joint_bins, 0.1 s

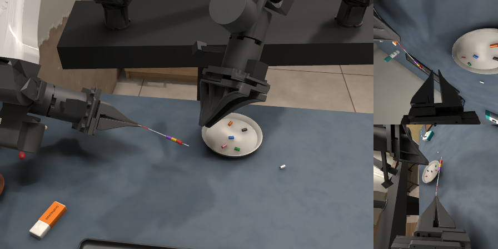R joints -14 49 88 78 37 103, 443 -228 71, -15 86 -49, 64 -30 -71, 0. L joints 46 36 88 16 104 69, 453 -102 87, 61 -28 -74, -29 79 -54, 12. Camera 913 -154 525, -72 3 -70, 3 100 1

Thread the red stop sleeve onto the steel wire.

128 128 128 128 128 128 0 128 131 120 142 123 101 41
